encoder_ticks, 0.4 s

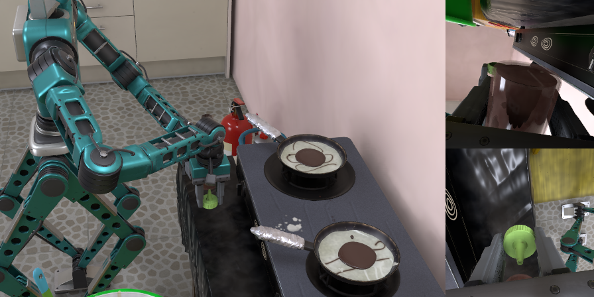R joints 38 67 -49 105 70 -87 -61, 405 -362 753, 1 0 -100, -100 -4 -1, 41. L joints 37 -2 -74 60 -25 19 59, 426 -249 744, 21 -97 -7, 98 21 0, 71. Torso joints 114. Camera 182 -1557 1752, 17 81 -57, 98 -19 2
2480,2807,1495,3239,2847,1063,1354,41,2466,2024,1204,2733,1760,2262,2715,71,114

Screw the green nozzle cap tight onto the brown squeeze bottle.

2570,2802,1518,3287,2903,947,1211,31,2467,2025,1203,2736,1760,2261,2716,62,114
